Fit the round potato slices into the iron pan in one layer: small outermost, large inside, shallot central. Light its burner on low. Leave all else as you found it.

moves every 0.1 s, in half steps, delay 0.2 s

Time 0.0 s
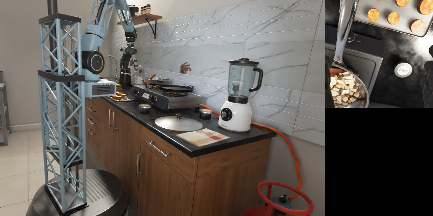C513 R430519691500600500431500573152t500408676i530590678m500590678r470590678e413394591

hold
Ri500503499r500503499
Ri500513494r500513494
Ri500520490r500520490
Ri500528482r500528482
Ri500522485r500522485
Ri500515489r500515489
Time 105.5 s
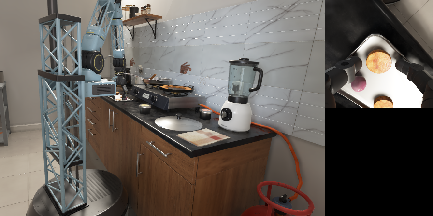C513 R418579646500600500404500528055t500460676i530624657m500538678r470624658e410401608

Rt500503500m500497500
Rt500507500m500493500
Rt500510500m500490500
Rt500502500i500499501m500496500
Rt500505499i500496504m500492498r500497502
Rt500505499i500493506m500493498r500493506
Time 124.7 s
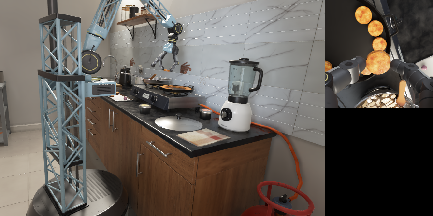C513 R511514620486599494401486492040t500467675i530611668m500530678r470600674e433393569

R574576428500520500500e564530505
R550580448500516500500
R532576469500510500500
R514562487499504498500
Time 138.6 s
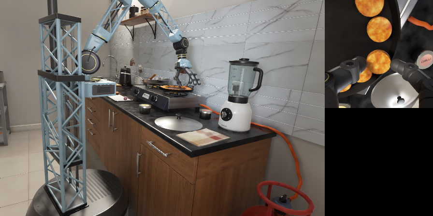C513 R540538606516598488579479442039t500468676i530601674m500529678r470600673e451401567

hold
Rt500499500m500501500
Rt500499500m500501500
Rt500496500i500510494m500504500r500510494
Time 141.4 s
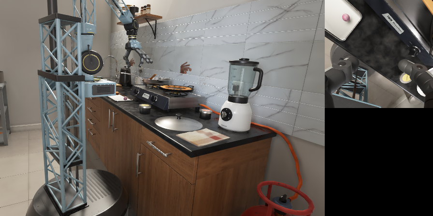C513 R445512635512599497595487470066t500454676i530624657m500544678r470624657e387386551

R384508583502484508500
R387514588502484508500
R395522596502484508500
R399526600503484505500e579510584
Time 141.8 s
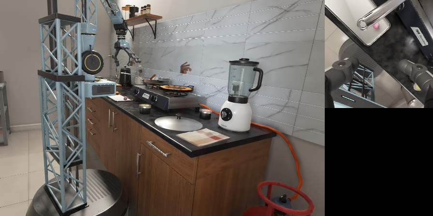C513 R421512651509600498598490480066t500454676i530624657m500544678r470624657e390386554

R408534601503486505500
R418540598503486507500
R428548596503488507500
R436556594503488505500
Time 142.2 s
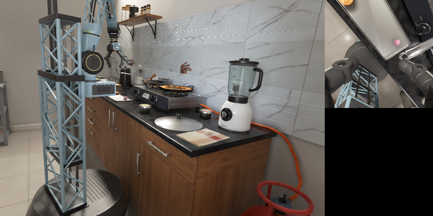C513 R402517670507600499599493490066t500454676i530624657m500544678r470624657e404388570

R441566590502490504500
R447584585502490504500
R452598578503490505500
R464614565503490505500e528568617
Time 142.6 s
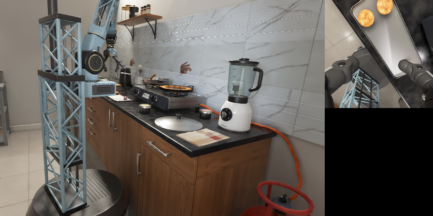C513 R390528688504600499600496498066t500454676i530624657m500544678r470624657e417396593

R473620550502490504500e522570607
R484616532e514562586
R490600520503496501500
R497576508503498501500
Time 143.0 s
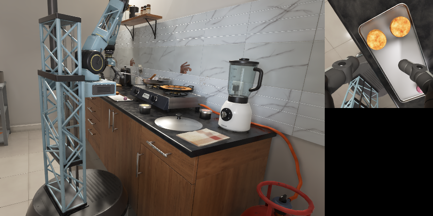C513 R383550700502600499600498505066t500454676i530624657m500544678r470624657e422409617

R499554503
R500528500
hold
hold
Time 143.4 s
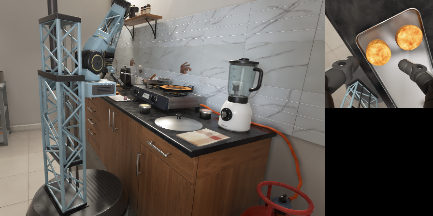C513 R383564701501600499600499507066t500454676i530624657m500544678r470624657e423417627

hold
hold
R499520498t500504500m500497500
R499540498t500507500m500493500
R499548498t500510500m500490500
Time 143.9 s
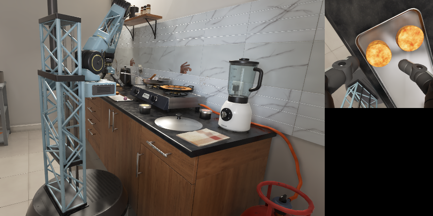C513 R382565701501600500600499506066t500454676i530624657m500544678r470624657e422417628

R500538500t500502500m500498500e503520521
R499520498t500505499i500495504m500493499r500495504
R500508500t500502500i500501500m500499500r500501500
Rt500501500
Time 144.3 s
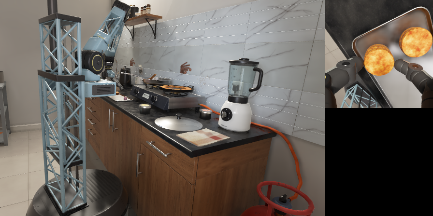C513 R382573701501600500600499506053t500461676i530624657m500537678r470624657e422421632

Rt500504499i500499501m500495499r500499501
Ri500493506m500493499r500493506
Rt500505499
Ri500492506m500493499r500492506
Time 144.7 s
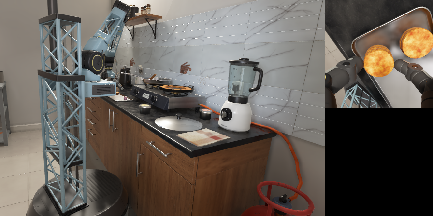C513 R382573701501600500600499506050t500462676i530623658m500536678r470623658e422421633

R500484500i500492506r500492506
R502456499i500492506r500492506
R509418496500498500500i500492505r500492505
R523386492500496500500i500493504e515444429
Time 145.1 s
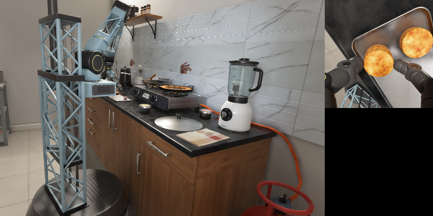C513 R382572701501600500600499506049t500463676i530614666m500535678r470613666e422421632

R541370488500494500500e521440413
R560372483499492498500i500495503r500496502e522442406
R577382475499490498500e519448405
R592394470499490498500e519452405
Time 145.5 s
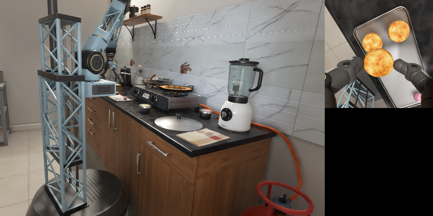C513 R388550699502600501600498509049t500463676i530606670m500535678r470606670e424411619

R605406464499488498500
R611416463499488498500
R616424459499488498500
R618432455499488498500
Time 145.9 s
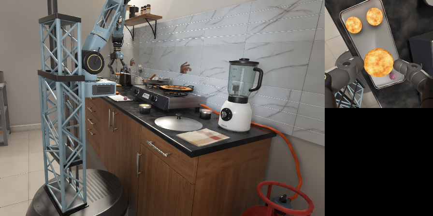C513 R406529693503600501598497517049t500463676i530602673m500535678r470603672e427401600

R624440453499488498500
R626448452498488496500e501482436
R626458449498486496500e501486442
R627466447498486496500e502488448
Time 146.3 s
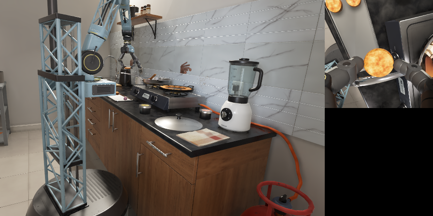C513 R430516685504600502597496525049t500463676i530602673m500535678r470603672e427394583

R628474444501486497500e504492456
R630482443500488496500
R632492442500488496500
R629498441500488496500
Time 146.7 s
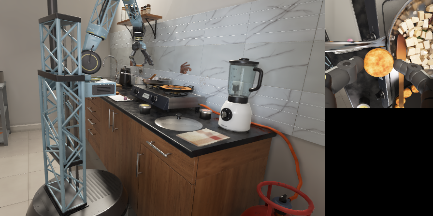C513 R455510674505600503594494535049t500463676i530602673m500535678r470603672e427392572

R629504441501486497500
R629510437501488497500e543510473
R628518438501488497500
R627524436500490496500
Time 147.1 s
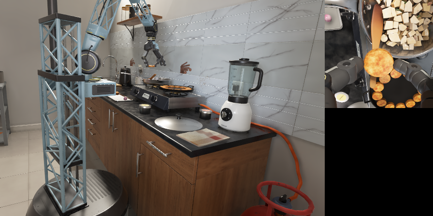C513 R481509662506600504590493543049t500463676i530602673m500535678r470603672e431392566

R623530438500490496500
R621540439499490498500
R614556442499490498500e574532479
R603572447501492497500e577538481
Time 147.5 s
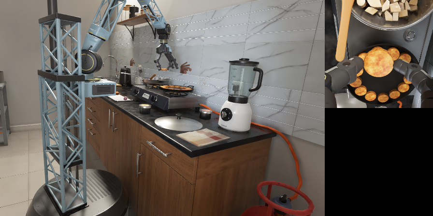C513 R506515650507600505586491550049t500463676i530602673m500535678r470603672e441395561

R580580458501494497500e569536487
R555582472501496497500e558534497
R529574486e544526504
R511558495e528518507
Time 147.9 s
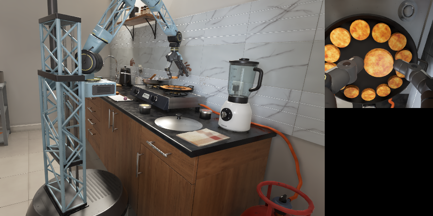C513 R525529640507600506583491555049t500463676i530602673m500535678r470603672e456403557

R502534499e514510507
hold
R498502501499500498500
hold
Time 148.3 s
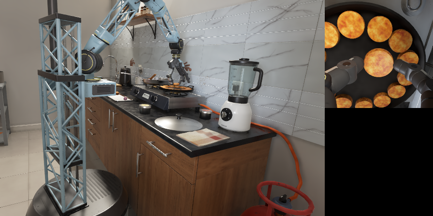C513 R528539639508600506583490555049t500463676i530602673m500535678r470603672e464407558

hold
R497514499503500496500t500504500m500495499
R496524500504500494500t500501500m500498500
R496522500t500499500m500501500
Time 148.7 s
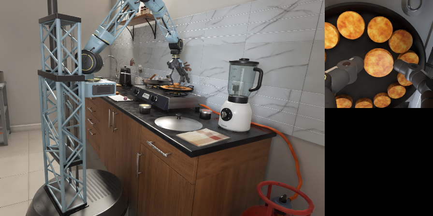C513 R528539639509599506583490555049t500463676i530602673m500535678r470603672e464407559

hold
R500500500502500499500t500499500m500501500
Rt500499500m500501500
Rt500497500m500503500
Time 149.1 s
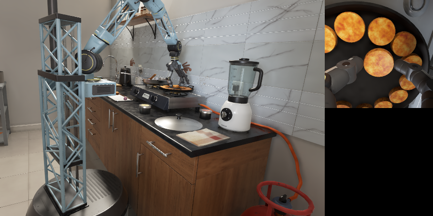C513 R527543639511599507583487555051t500461676i530602673m500536678r470603672e463407559

Rt500493500i500510494m500507500r500510494
Rt500494500i500515490m500506500r500514491
Rt500499500i500516489m500501500r500515490
R498480501t500498500i500513490m500501500r500512491
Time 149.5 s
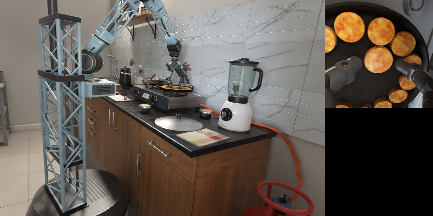C513 R527542639511599508583486555059t500458676i530607670m500540678r470608669e463407559

R495450503500498500500t500497500i500509493m500502500r500508493
R481414507500494500500t500497500r500505495
R465390510498490501500r500503497e440462480
R441388521499486503500i500501499
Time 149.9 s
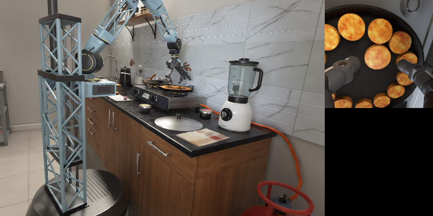C513 R526536639511599508582486556064t500455676i530623659m500542678r470622659e461405558

R419398529499484503500m500501500
R399420539497482504500r500501500
R385436543497480504500
R379454548497478504500
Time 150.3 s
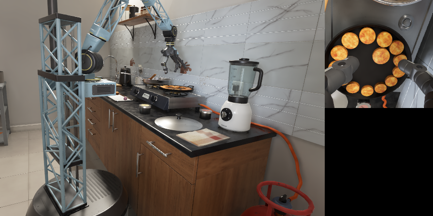C513 R514515644510599509576487563066t500454676i530624657m500544678r470624657e447397555

R378464551497476504500e442480508
R375476554497476504500e456486510
R377486558497474504500
R374496561497474504500
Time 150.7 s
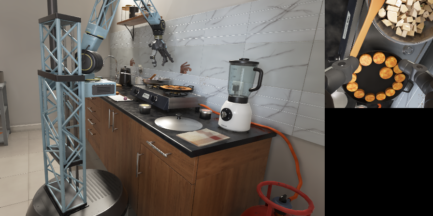C513 R490506653508599508566489574066t500454676i530624657m500544678r470625657e432391557

R375506563498474505500
R379514563498474505500
R383522566497472504500e527512534
R385532570497472504500e542520542
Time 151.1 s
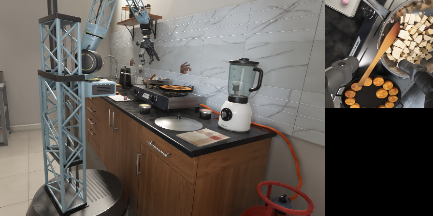C513 R465506665505600507552491585066t500454676i530624657m500544678r470625657e426390561

R387538571497472504500e548524555
R392544571499474503500e547528566
R395548569498474501500e545532576
R400554569498474501500e543538586
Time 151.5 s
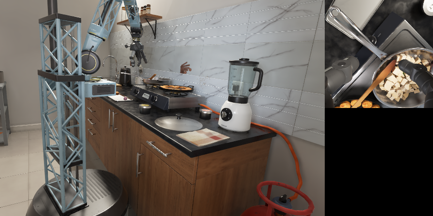C513 R442512679502600505534495594066t500454676i530624657m500544678r470625657e432393570

R402558568499476503500
R406566568499478503500
R408572568498478501500
R413582565498478501500e513560609
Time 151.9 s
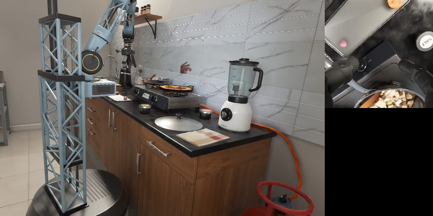C513 R422523692501600503518497598066t500454676i530624657m500544678r470625657e441401587

R418592561500478500500e511564608
R432604552500480500500e506568603
R446612541500484500500e500566595
R463610529500488500500e500562580
